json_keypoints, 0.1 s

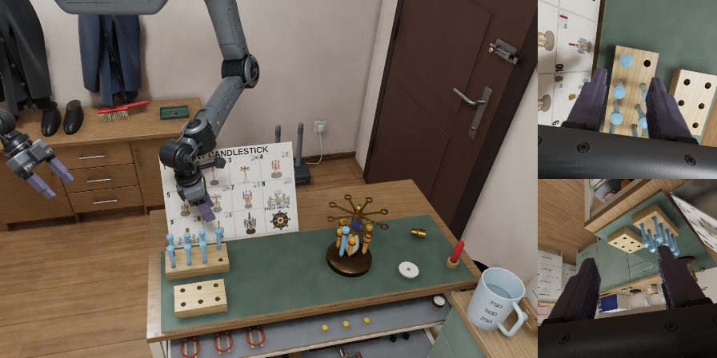R 349 -147 299, 21 57 -79, -94 34 0, 60. L 352 242 209, -5 29 -95, 99 17 0, 42. Base. Camera 1217 373 1016, -78 3 -63, 3 100 2
{"right": {"points": [323.3, -215.6, 393.9, 386.4, -160.4, 299.2, 311.3, -132.9, 299.0]}, "left": {"points": [358.7, 206.8, 323.8, 382.9, 247.3, 209.2, 321.8, 236.8, 209.3]}, "base": [0.0, 0.0, 0.000]}

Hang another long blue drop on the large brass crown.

{"right": {"points": [323.1, -215.5, 393.8, 386.2, -160.3, 299.1, 311.1, -132.8, 298.9]}, "left": {"points": [358.4, 209.2, 315.9, 382.5, 249.5, 201.2, 321.5, 239.0, 201.3]}, "base": [0.1, 0.0, 0.000]}
